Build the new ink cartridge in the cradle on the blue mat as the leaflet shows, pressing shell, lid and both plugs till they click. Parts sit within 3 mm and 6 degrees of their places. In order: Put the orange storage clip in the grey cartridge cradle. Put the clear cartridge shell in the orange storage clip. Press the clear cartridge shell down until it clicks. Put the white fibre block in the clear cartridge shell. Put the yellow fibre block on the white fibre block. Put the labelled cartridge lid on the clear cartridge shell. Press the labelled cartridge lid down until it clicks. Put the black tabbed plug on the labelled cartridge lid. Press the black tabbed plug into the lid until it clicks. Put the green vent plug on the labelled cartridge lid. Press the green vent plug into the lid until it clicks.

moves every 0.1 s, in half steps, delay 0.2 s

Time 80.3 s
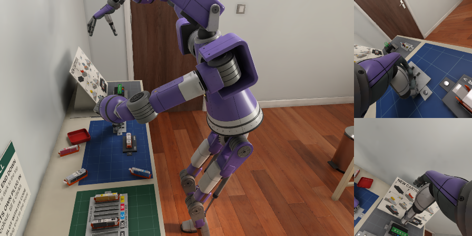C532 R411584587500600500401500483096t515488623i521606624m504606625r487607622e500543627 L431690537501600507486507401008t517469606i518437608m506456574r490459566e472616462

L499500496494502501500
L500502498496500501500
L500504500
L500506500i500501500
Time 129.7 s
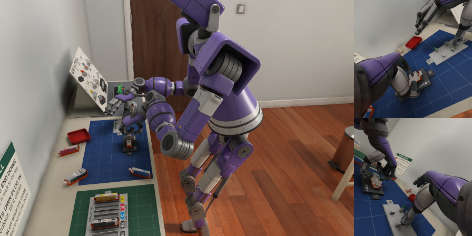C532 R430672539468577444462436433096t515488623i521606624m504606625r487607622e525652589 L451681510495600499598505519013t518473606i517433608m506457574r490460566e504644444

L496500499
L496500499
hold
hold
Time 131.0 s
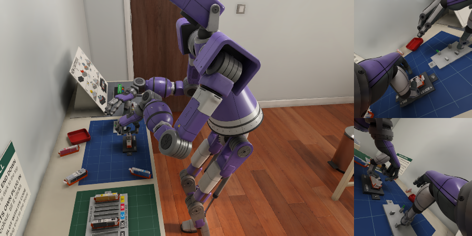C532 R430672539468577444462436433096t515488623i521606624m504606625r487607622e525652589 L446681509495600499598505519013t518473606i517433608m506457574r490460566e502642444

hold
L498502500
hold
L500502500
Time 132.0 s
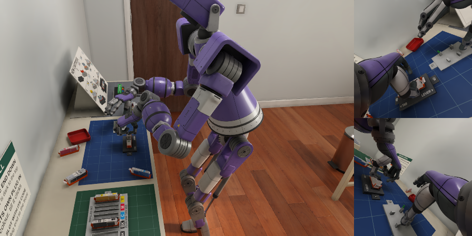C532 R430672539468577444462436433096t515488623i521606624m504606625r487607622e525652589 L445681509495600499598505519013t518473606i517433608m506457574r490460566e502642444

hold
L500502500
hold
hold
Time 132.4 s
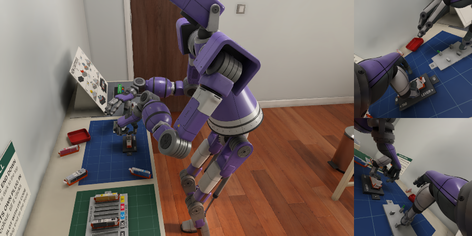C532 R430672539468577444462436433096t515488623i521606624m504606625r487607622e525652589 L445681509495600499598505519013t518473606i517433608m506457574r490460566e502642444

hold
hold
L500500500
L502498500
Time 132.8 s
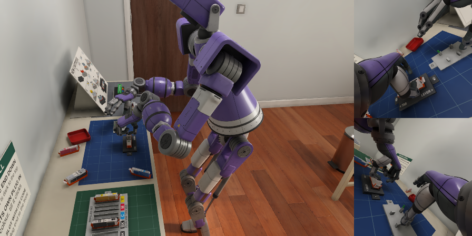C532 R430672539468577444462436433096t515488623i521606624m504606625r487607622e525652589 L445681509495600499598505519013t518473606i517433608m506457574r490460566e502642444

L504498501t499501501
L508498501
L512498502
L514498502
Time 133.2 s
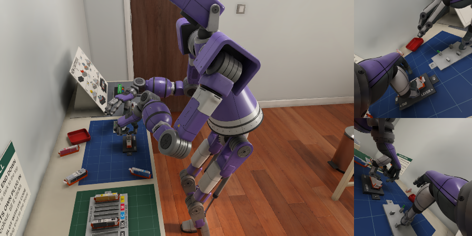C532 R430672539468577444462436433096t515488623i521606624m504606625r487607622e525652589 L446681509495600499598505519014t517473607i517433608m506457574r490460566e502643444

L516500503e502500498
L516502503t501500499e500500498
L512504502
L508504501
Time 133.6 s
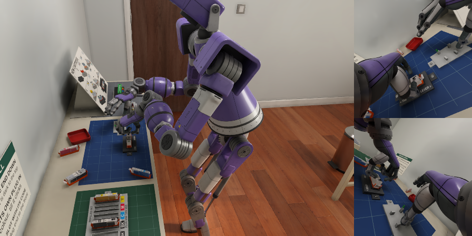C532 R430672539468577444462436433096t515488623i521606624m504606625r487607622e525652589 L449681509495600499598505519014t517474607i517433608m506457574r490460566e503643444

L504502501
hold
hold
L502502500
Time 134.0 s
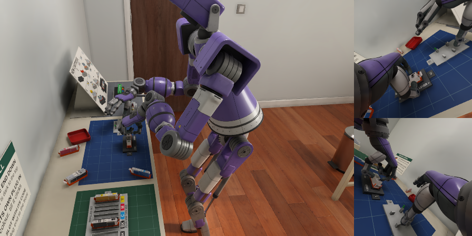C532 R430672539468577444462436433096t515488623i521606624m504606625r487607622e525652589 L450681510495600499598505519014t518474606i517433608m506457574r490460566e503643444

hold
hold
hold
L502500500
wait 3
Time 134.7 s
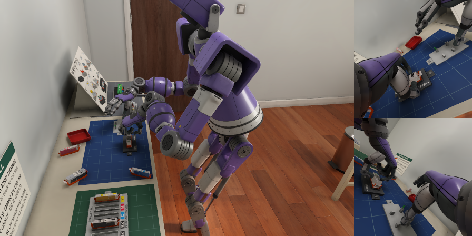C532 R430672539468577444462436433096t515488623i521606624m504606625r487607622e525652589 L451682510495600499598505519014t518474606i517433608m506457574r490460566e504644444

L502500500
hold
L502500500
hold
hold
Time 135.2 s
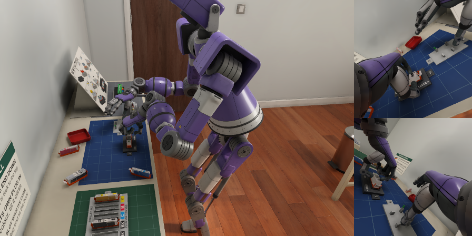C532 R430672539468577444462436433096t515488623i521606624m504606625r487607622e525652589 L451682510495600499598505519014t518474606i517433608m506457574r490460566e504644444

hold
hold
L500498500
hold
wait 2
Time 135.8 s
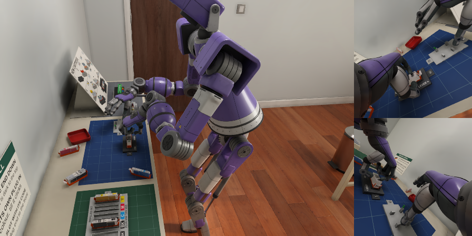C532 R430672539468577444462436433096t515488623i521606624m504606625r487607622e525652589 L451681510495600499598505519014t518474606i517433608m506457574r490460566e504644444

hold
hold
hold
L502500500
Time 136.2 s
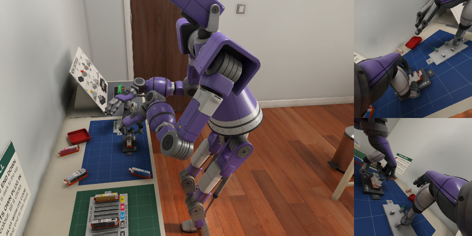C532 R430672539468577444462436433096t515488623i521606624m504606625r487607622e525652589 L451681510495600499598505519014t518474606i517433608m506457574r490460566e504644444

hold
hold
hold
L500498500
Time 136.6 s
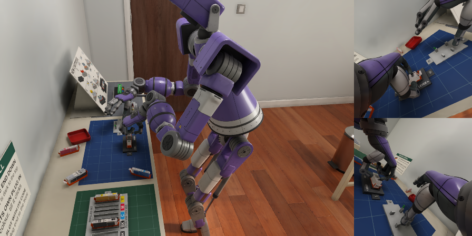C532 R430672539468577444462436433096t515488623i521606624m504606625r487607622e525652589 L451681510495600499598505519014t518474606i517433608m506457574r490460566e504644444

hold
L500498500
hold
hold
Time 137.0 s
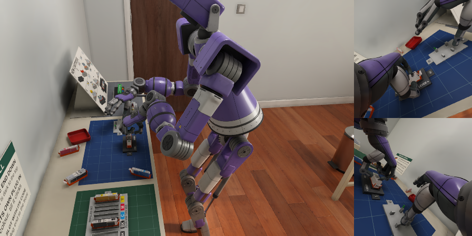C532 R430672539468577444462436433096t515488623i521606624m504606625r487607622e525652589 L451681510495600499598505519014t518474606i517433608m506457574r490460566e504644444

hold
hold
hold
L498500500
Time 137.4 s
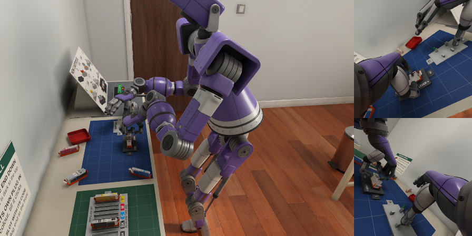C532 R430672539468577444462436433096t515488623i521606624m504606625r487607622e525652589 L451681510495600499598505519014t518474606i517433608m506457574r490460566e504644444

hold
hold
hold
hold
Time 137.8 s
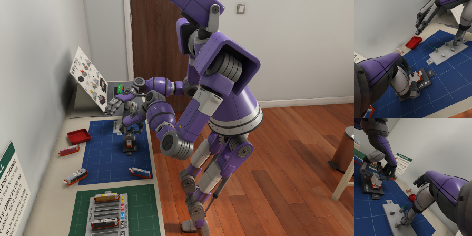C532 R430672539468577444462436433096t515488623i521606624m504606625r487607622e525652589 L451681510495600499598505519014t518474606i517433608m506457574r490460566e504644444

L498500500
L496500499
L492498499
L488498498
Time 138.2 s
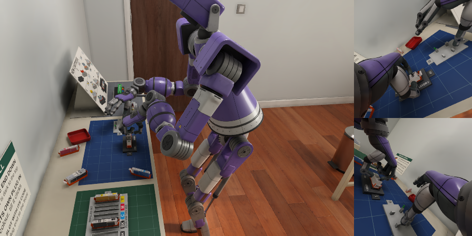C532 R430672539468577444462436433096t515488623i521606624m504606625r487607622e525652589 L451681510495600499598505519014t518474606i517433608m506457574r490460566e504643444

L484498497
L482500497
L482500497
L482500497
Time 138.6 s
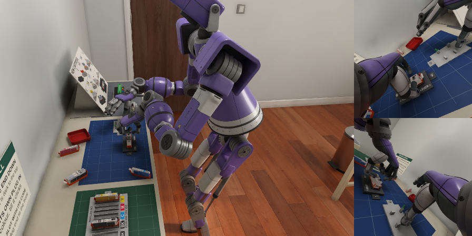C532 R430672539468577444462436433096t515488623i521606624m504606625r487607622e525652589 L448681509495600499598505519014t518474606i517433608m506457574r490460566e502643444

L488500498
L494500499
L498500500
L498502500
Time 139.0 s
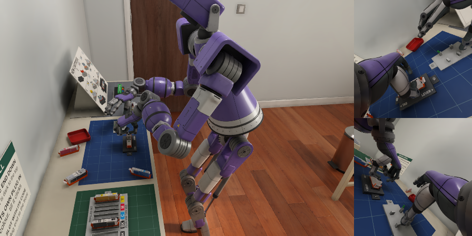C532 R430672539468577444462436433096t515488623i521606624m504606625r487607622e525652589 L445681509495600499598505519014t518474606i517433608m506457574r490460566e502642444

hold
hold
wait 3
L500502500
hold
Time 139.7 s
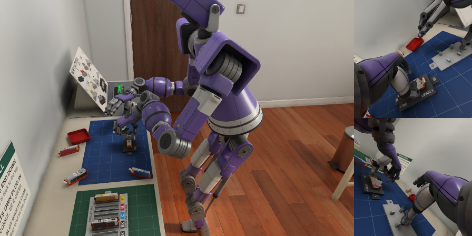C532 R430672539468577444462436433096t515488623i521606624m504606625r487607622e525652589 L445681509495600499598505519014t518474606i517433608m506457574r490460566e502642444

hold
hold
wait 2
L498500500
hold
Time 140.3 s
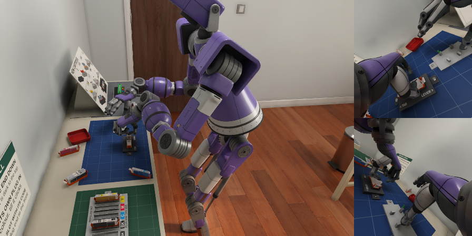C532 R430672539468577444462436433096t515488623i521606624m504606625r487607622e525652589 L445681509495600499598505519014t518474606i517433608m506457574r490460566e502642444

hold
hold
hold
hold
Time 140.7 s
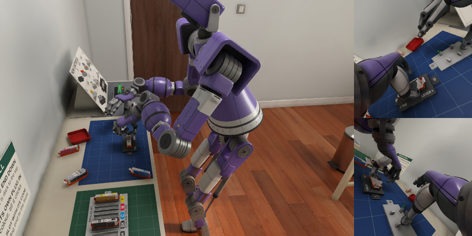C532 R430672539468577444462436433096t515488623i521606624m504606625r487607622e525652589 L445681509495600499598505519014t518474606i517433608m506457574r490460566e502642444

L498500500
hold
hold
Lt500499501
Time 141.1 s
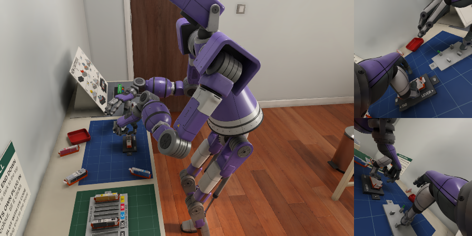C532 R430672539468577444462436433096t515488623i521606624m504606625r487607622e525652589 L444681509495600499598505519014t518474606i517433608m506457574r490460566e501642444

hold
hold
Lt499499500
hold
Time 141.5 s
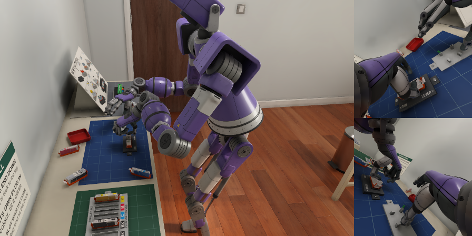C532 R430672539468577444462436433096t515488623i521606624m504606625r487607622e525652589 L444681509495600499598505519014t518473607i517433608m506457574r490460566e501642444

hold
hold
hold
L502500500
